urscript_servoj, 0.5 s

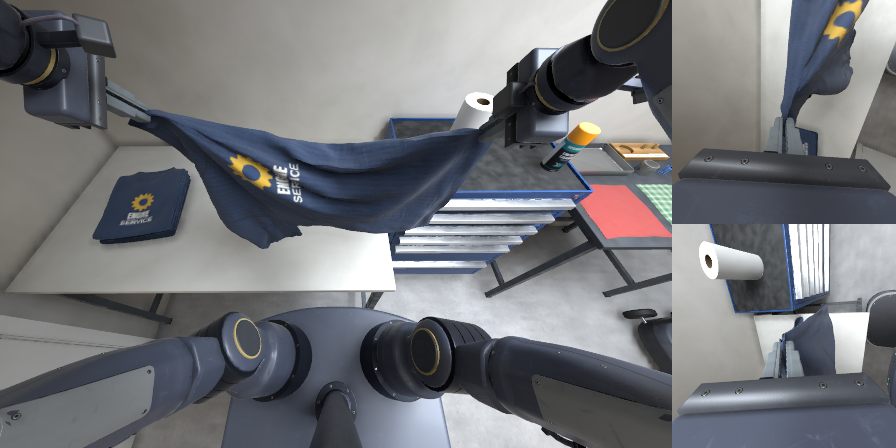R joints 4 -15 17 92 -22 74 -79, 391 -268 1342, 53 -2 -85, -85 4 -53, 6. L joints 24 -17 21 84 -9 75 -99, 389 319 1381, 58 0 -82, -82 0 -58, 4. Torso joints 587. Base. Head 0 57. Camera 41 0 1587, 54 0 -84, 0 -100 0
servoj([0.0783, -0.2539, 0.3023, 1.6060, -0.3791, 1.2981, -1.3750]) # right
rq_move(240) # right
servoj([0.4236, -0.2974, 0.3749, 1.4641, -0.1641, 1.3107, -1.7255]) # left
rq_move(246) # left
set_torso([0.587])
set_base([0.000, 0.000, 0.0000])
set_head([0.0001, 0.9992])

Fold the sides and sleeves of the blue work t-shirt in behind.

servoj([0.0658, -0.2845, 0.2278, 1.5024, -0.3298, 1.3629, -1.5260]) # right
rq_move(243) # right
servoj([0.4218, -0.3076, 0.3493, 1.4583, -0.1553, 1.3419, -1.7508]) # left
rq_move(255) # left
